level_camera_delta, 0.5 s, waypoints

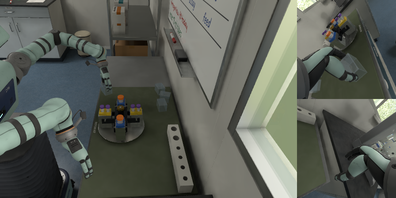R -191 601 403, 0 100 0, 63 0 -77, 60, tips 12 3 105, 17 75 105, 3 75 105. L -230 703 1032, 0 100 1, -53 0 85, 60, tips 13 -5 105, 18 -78 107, 4 -77 105. Base. Camera 801, 2 61 79, 100 -4 0

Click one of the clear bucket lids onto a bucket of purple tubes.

R500500500500500500499t500500500m500500500 L520424368500437500486t501474497i500511501m500514499 B500500500
